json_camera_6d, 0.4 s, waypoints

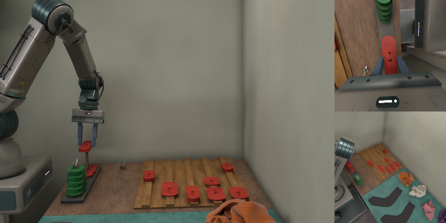R -292 114 1580, -6 100 -2, -100 -6 0, 38. Base. Camera 478, -3 -99 -16
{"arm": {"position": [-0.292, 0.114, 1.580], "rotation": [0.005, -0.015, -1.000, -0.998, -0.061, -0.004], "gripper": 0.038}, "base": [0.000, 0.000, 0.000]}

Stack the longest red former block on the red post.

{"arm": {"position": [-0.292, 0.122, 1.582], "rotation": [0.005, -0.015, -1.000, -0.998, -0.062, -0.004], "gripper": 0.028}, "base": [0.000, 0.000, 0.000]}
